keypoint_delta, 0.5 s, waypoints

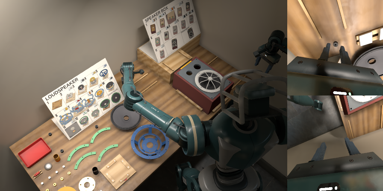R 638 1116 999, 1 100 -1, -55 1 83, 62. L -90 1385 1056, 1 100 1, 16 1 -99, 31. Base. Camera 1430, 0 81 59, 100 0 0

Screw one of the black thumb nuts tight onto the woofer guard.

L499530498499500530500501470 B500500500
